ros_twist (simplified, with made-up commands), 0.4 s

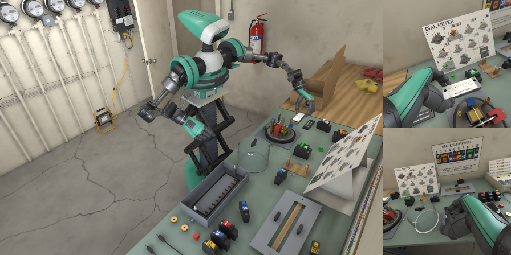R 421 -374 241, 13 69 -71, 98 -17 1, 16, tips 15 25 124, 15 69 125, 6 44 74, -10 40 66, -22 39 59. L 581 170 159, 6 -42 -91, -99 -13 -1, 31, tips 15 -24 124, 24 -70 125, 6 -70 125, -10 -43 56, -22 -42 51. Base. Camera 1108 -993 912, -66 49 -57, 64 76 -9

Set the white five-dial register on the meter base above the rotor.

right_twist: {linear: {x: 0.000, y: 0.000, z: 0.000}, angular: {x: 0.00, y: 0.00, z: 0.00}}
right_gripper: {position: 0.016}
right_thumb: {thumb_x: 0.000, thumb_y: 0.000, thumb_z: 0.000}
right_index: {index_x: 0.000, index_y: 0.000, index_z: 0.000}
right_middle: {middle_x: 0.000, middle_y: 0.000, middle_z: 0.000}
right_ring: {ring_x: 0.000, ring_y: 0.000, ring_z: 0.000}
right_little: {little_x: 0.000, little_y: 0.000, little_z: 0.000}
left_twist: {linear: {x: -0.099, y: -0.047, z: -0.008}, angular: {x: -0.01, y: 0.01, z: 0.06}}
left_gripper: {position: 0.016}
left_thumb: {thumb_x: 0.000, thumb_y: 0.000, thumb_z: 0.000}
left_index: {index_x: 0.000, index_y: 0.000, index_z: 0.000}
left_middle: {middle_x: 0.000, middle_y: 0.000, middle_z: 0.000}
left_ring: {ring_x: 0.000, ring_y: 0.000, ring_z: 0.000}
left_little: {little_x: 0.000, little_y: 0.000, little_z: 0.000}
cmd_vel: {linear: {x: 0.000, y: 0.000}, angular: {z: 0.000}}
